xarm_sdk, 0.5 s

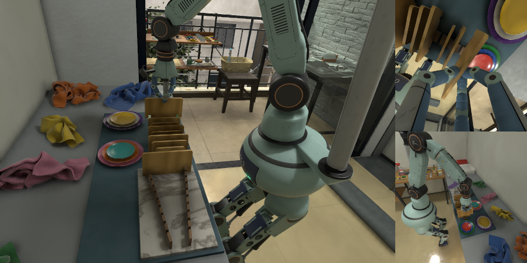R 333 -212 158, 0 -2 -100, -1 -100 2, 2, tips 0 -11 146, 6 5 145, -5 5 145. Base. Camera 439 627 548, -24 -81 -53, -97 23 9
arm.set_servo_cartesian([333.0, -211.8, 158.4, 178.6, 0.0, -0.7])
arm.set_gripper_position(11)
arm.move_thumb(0.0, -11.4, 146.3)
arm.move_index(6.3, 5.1, 144.7)
arm.move_middle(-5.3, 5.0, 145.2)
base.move(0.0, 0.0, 0.0)

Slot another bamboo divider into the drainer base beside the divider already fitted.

arm.set_servo_cartesian([338.2, -129.0, 218.6, 173.4, 0.2, -0.2])
arm.set_gripper_position(9)
arm.move_thumb(0.0, 5.2, 137.0)
arm.move_index(-7.3, -6.3, 134.5)
arm.move_middle(8.3, -8.4, 134.2)
base.move(-0.2, -0.1, 0.0)
